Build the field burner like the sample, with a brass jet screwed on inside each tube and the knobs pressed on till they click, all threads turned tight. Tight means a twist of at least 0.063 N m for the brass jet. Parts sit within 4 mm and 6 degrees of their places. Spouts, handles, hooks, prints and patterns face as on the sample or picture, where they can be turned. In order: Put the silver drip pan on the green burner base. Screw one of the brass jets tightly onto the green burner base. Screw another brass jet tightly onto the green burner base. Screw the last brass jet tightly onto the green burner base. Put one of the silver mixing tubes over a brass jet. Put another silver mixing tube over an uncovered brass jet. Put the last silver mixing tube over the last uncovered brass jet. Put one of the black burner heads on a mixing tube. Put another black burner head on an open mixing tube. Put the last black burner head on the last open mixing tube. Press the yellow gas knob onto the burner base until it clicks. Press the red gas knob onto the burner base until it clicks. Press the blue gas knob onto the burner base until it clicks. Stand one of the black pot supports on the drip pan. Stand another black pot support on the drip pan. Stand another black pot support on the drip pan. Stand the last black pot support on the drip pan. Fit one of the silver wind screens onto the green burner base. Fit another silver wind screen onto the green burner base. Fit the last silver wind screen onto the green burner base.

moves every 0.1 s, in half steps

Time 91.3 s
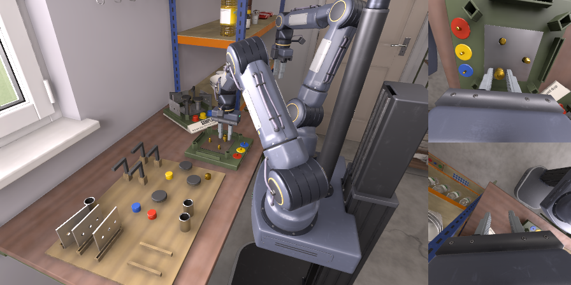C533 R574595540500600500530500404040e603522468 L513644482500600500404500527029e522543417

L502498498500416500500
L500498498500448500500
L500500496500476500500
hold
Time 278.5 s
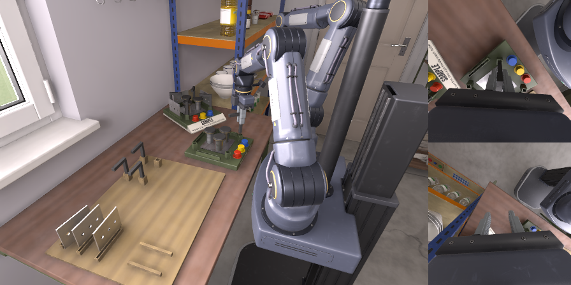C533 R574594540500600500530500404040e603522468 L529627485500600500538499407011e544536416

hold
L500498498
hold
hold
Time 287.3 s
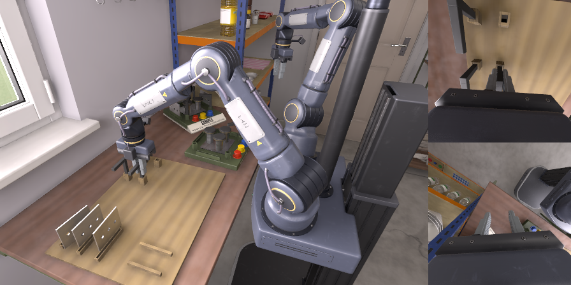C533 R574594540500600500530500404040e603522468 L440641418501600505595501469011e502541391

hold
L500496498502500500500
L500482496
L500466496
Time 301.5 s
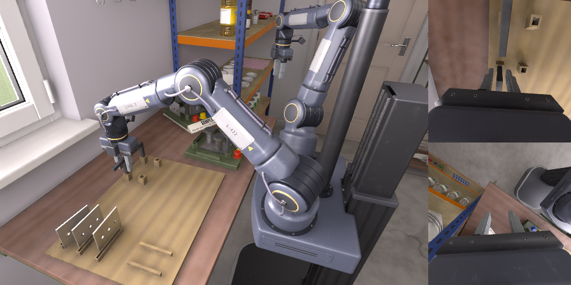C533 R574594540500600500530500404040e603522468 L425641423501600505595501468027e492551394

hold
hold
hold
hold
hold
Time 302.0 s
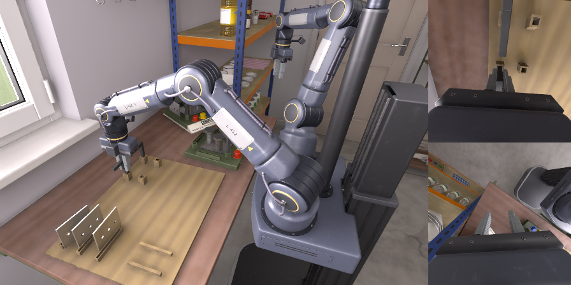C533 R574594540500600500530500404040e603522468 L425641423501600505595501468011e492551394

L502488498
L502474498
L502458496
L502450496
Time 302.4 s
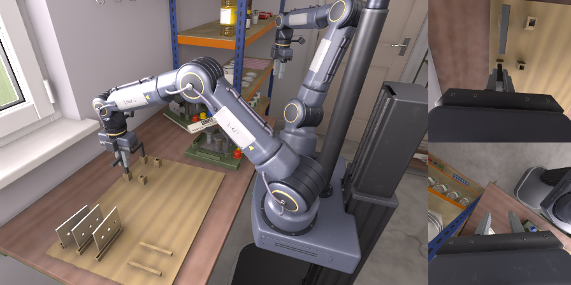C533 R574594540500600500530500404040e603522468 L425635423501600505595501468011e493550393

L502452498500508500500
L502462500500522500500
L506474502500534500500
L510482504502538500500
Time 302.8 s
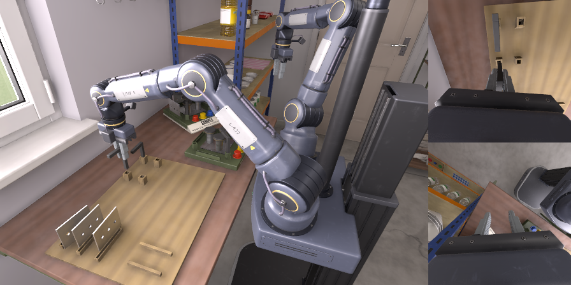C533 R574594540500600500530500404040e603522468 L426628423501600505588501452011e494547391

L514488507502538502500
L518490509500538502500
L523492515500538500500
L523496515500538500500
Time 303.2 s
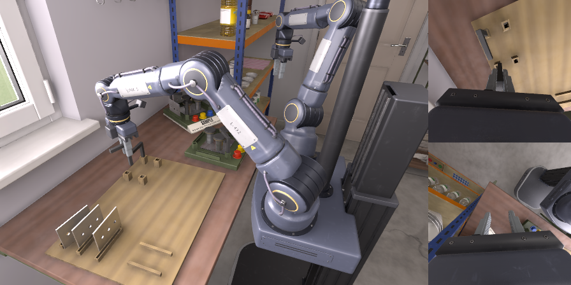C533 R574594540500600500530500404040e603522468 L429627426502600505571502429011e496546390

L523498515502538500500
L523496513502538502500
L523494513500538502500
L523494513500538500500
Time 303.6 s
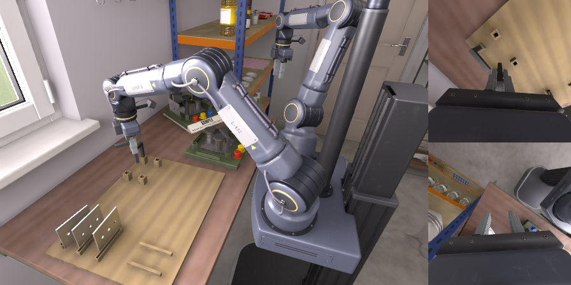C533 R574594540500600500530500404040e603522468 L434626429503600505548503412011e497544389

L523496515500536500500
L523496513502536502500
L525496515502538502500
L523496513500538500500
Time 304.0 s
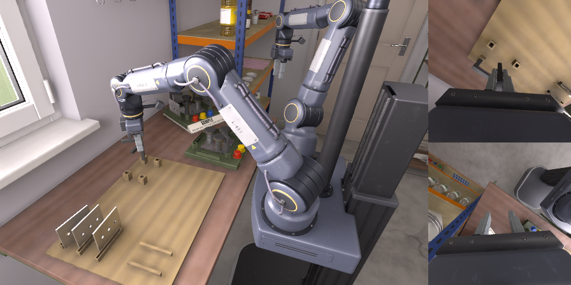C533 R574594540500600500530500404040e603522468 L439626433503600505521504402011e498542389

L523496515500538500500
L523496513500536500500
L523494513500538502500
L525496515502538502500
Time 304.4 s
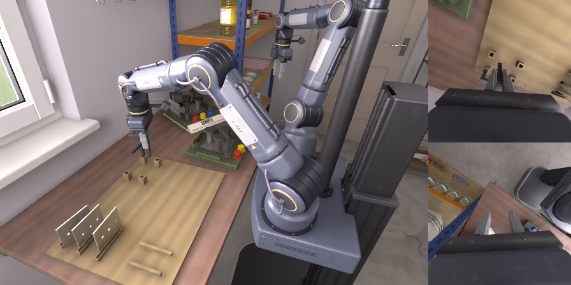C533 R574594540500600500530500404040e603522468 L443625436504600503493504400011e499542389

L523496515502538500500
L523496513500538500500
L523496513500538502500
L523496513500538502500
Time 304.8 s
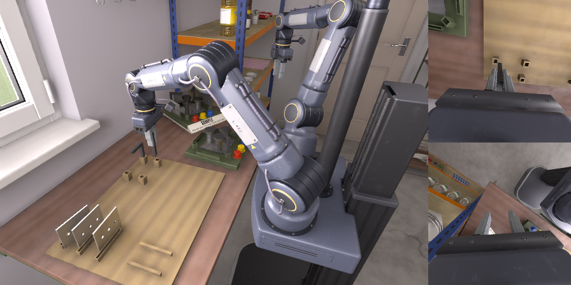C533 R574594540500600500530500404040e603522468 L448625440504600503466504406011e500541388

L523494515502538500500
L523494515502538500500
L523496513500536502500
L523496513500538502500
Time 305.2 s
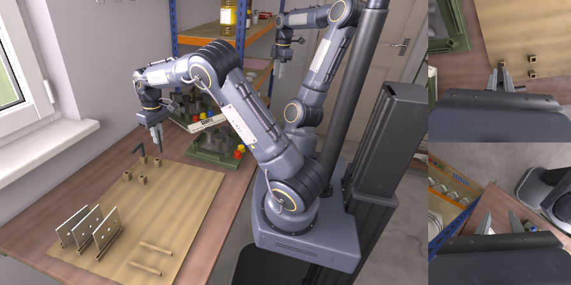C533 R574594540500600500530500404040e603522468 L452625443504600502441504419011e501540388

L523496513500538500500
L523496513502538500500
L523496513502538500500
L523496513502538502500
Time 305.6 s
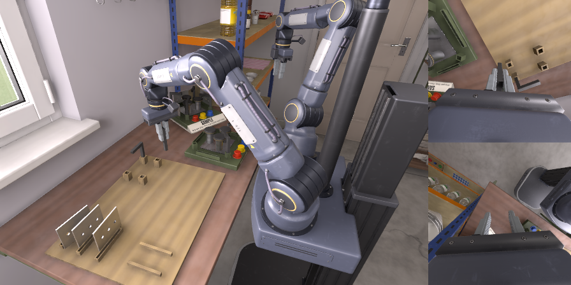C533 R574594540500600500530500404040e603522468 L457624447505600501421505439011e501540388

L523496515500538502500
L523496515500538502500
L523496513500538500500
L523496513502536500500
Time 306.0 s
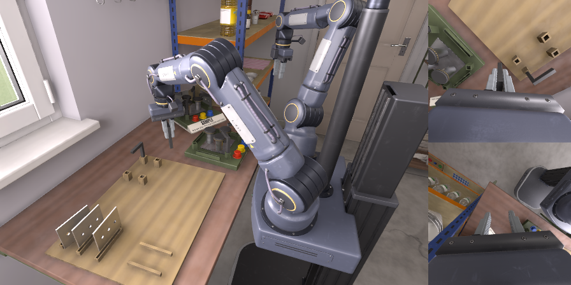C533 R574595540500600500530500404040e603522468 L461624450504600500407504464011e502540389

L523496513502536500500
L523494513500538502500
L523494515500540502500
L523496515502538502500
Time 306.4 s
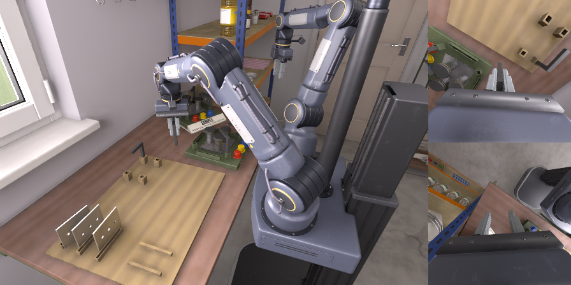C533 R574595540500600500530500404040e603522468 L466623454503600500400503491011e502540390

L523496513502536500500
L523496513500538500500
L523496513500538500500
L523496513502536502500
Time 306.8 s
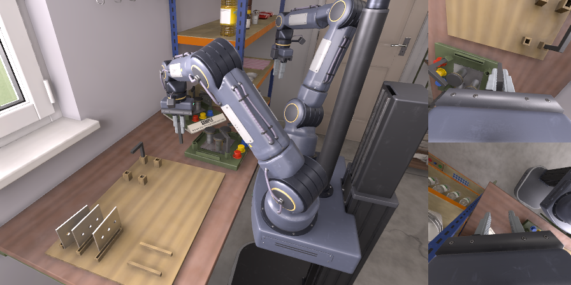C533 R574595540500600500530500404040e603522468 L470623457503600499402503519011e502540390

L523496513502538502500
L523496513500538502500
L523496515500538500500
L521496515500538500500
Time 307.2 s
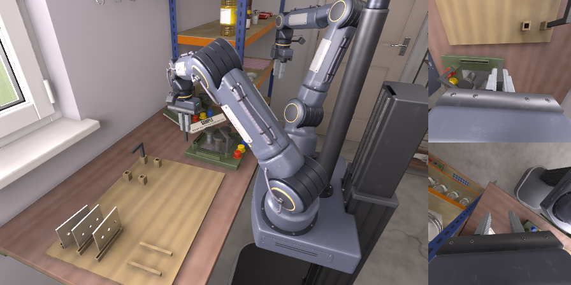C533 R574595540500600500530500404040e603522468 L475622461502600499411502546011e502541391

L521496513502538500500
L523496513502538502500
L523494513502538502500
L523496513500538500500
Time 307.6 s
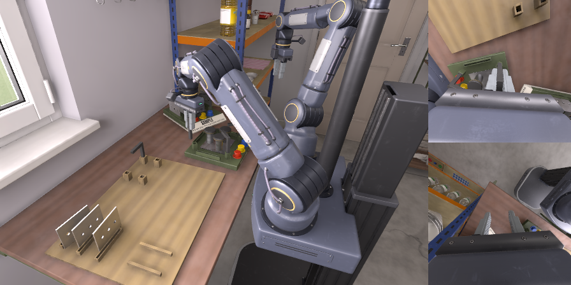C533 R574595540500600500530500404040e603522468 L479622464501600500427501569011e502541392

L521498513500538500500
L517502511502538502500
L514508507502538502500
L510514504500538500500
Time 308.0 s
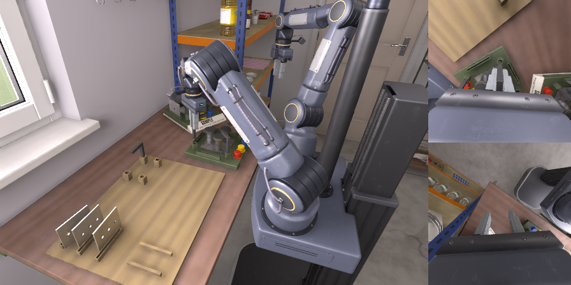C533 R574595540500600500530500404040e603522468 L482623467500600500449500586011e501542394

L506514502500532500500
L502510500500522500500
L502506496502512500500
L502506496
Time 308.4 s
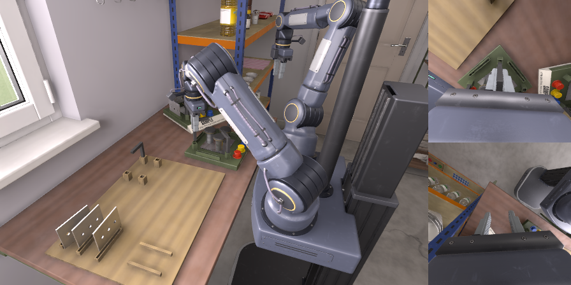C533 R574595540500600500530500404040e603522468 L483626467500600500463500593011e500544394

L502504498
L502502498
L500500498
L500500498
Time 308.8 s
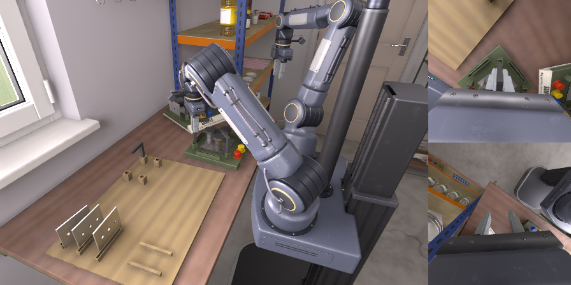C533 R574595540500600500530500404040e603522468 L482627467500600500462500593011e499544394

hold
hold
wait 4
L502500496500500502500
hold
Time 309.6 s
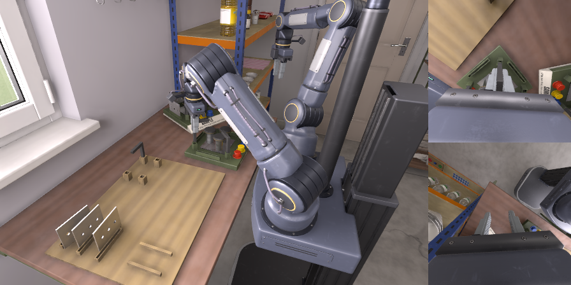C533 R574595540500600500530500404040e603522468 L483627467500600500462500593011e499544394

L502502498498502502500
L500502498
L500504498500500502500
L500504496
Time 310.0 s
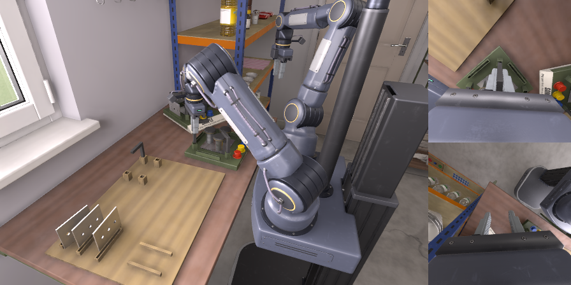C533 R574595540500600500530500404040e603522468 L482628467498600499463500593011e500544395

L502504496
L500504498
L500506498
L500506498
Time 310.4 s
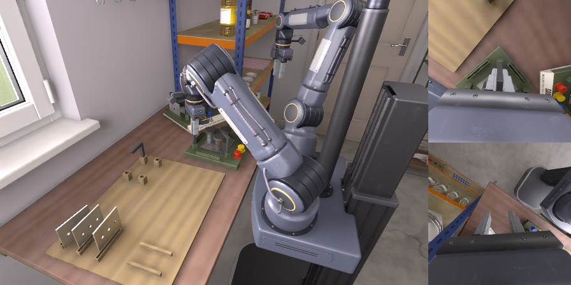C533 R574595540500600500530500404040e603522468 L482630467498600499463500593011e499544395

L502506496
L502506496
L502508498
L502508498
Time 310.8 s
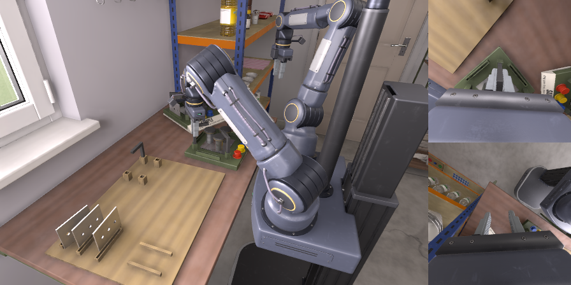C533 R574595540500600500530500404040e603522468 L482632467498600500463500593011e499545395

L502508498
L500508498
L500508498
L502508496
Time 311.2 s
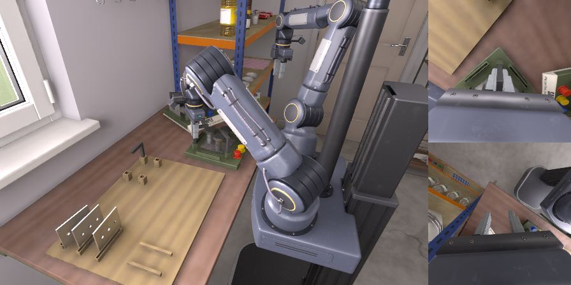C533 R574595540500600500530500404040e603522468 L482634467498600500463500593011e498546396

L502510496
L502510498
L502508498
L502508498
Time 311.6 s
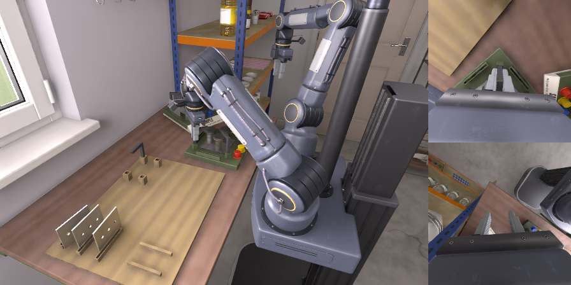C533 R574595540500600500530500404040e603522468 L482636467498600499463500593011e498546397

L502506498
hold
L502498498
hold
hold
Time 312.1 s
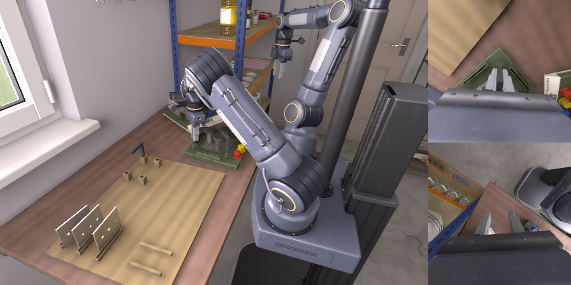C533 R574595540500600500530500404040e603522468 L482637467498600499463500593011e498547397

hold
hold
hold
L500498498500500500510
L500498498500500500507
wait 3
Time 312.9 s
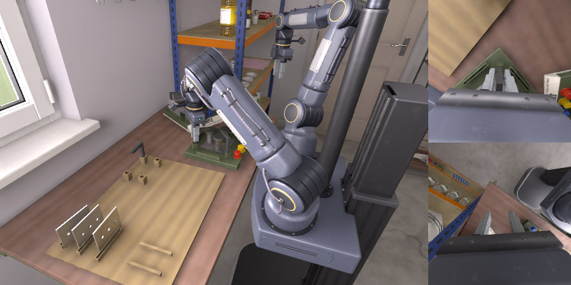C533 R574595540500600500530500404040e603522468 L482637467498600499463500593020e498547397

hold
L502490496
L502476496
L500454496500494500500
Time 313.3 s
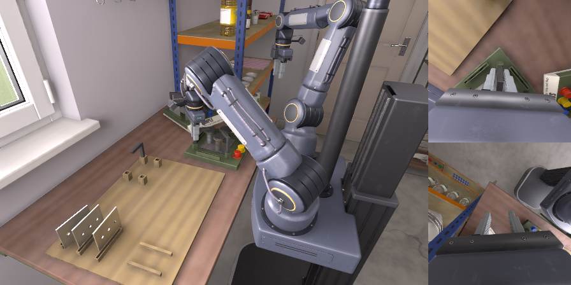C533 R574595540500600500530500404040e603522468 L482634467498600499463500593018e498546396

L496430496500484500500
L484426491502474500500
L467438485502466498500
L447456476502464498500
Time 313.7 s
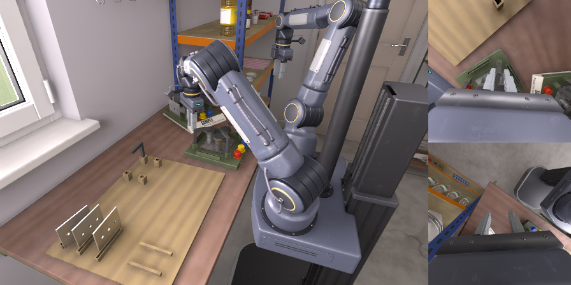C533 R574594540500600500530500404040e603522468 L479621465499600500447500585018e501542393

L429476471502464500500
L416492466502464500509
L410502464500464498500
L406506460500464498500
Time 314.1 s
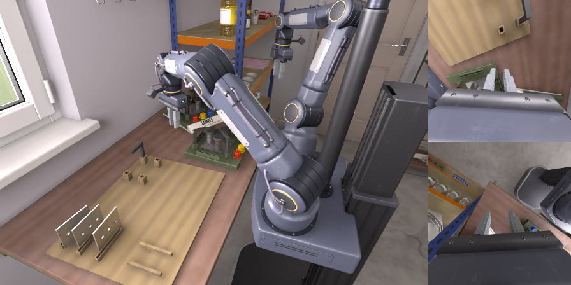C533 R574595540500600500530500404040e603522468 L461618459500600500427500568018e497544390

L406506462502466500500
L406504462502466502500
L410506464502466500500
L424512467502470500500
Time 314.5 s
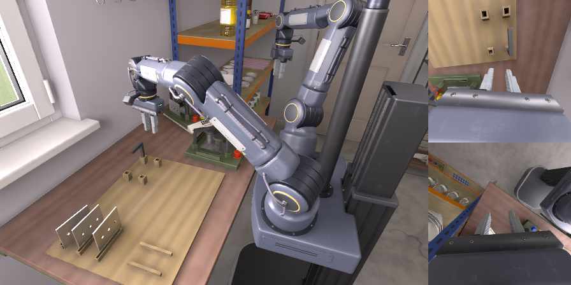C533 R574594540500600500530500404040e603522468 L442619451500600501412500547027e491551390

L445520476500474500500
L467524485500480500500
L488522495500488500500
L498514496
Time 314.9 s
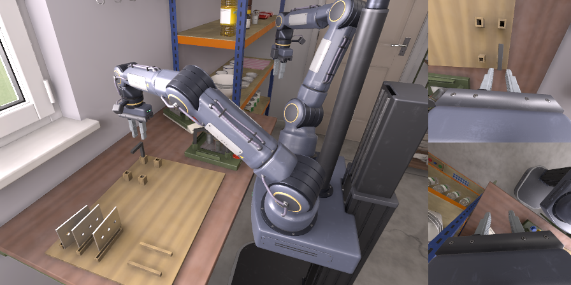C533 R574594540500600500530500404040e603522468 L433624448501600502406500533027e487555391

L502508498
hold
hold
L502500498
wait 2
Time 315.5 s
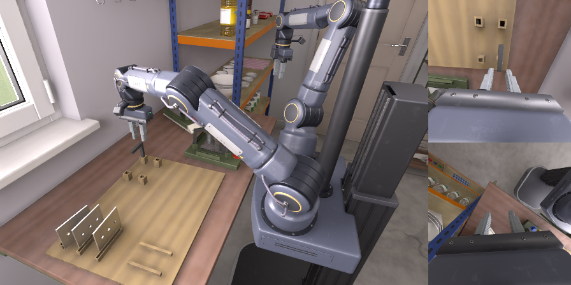C533 R574594540500600500530500404040e603522468 L433626448500600502406500533027e487556391

hold
L502512496500498500500
L502528494500496500500
L502540494
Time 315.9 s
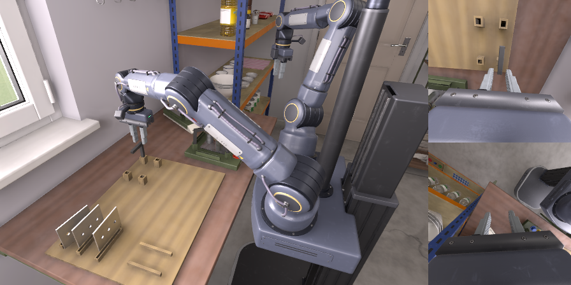C533 R574594540500600500530500404040e603522468 L433630447501600501405500531027e487556391

L502544496
L502546498
L500540498
L502528498
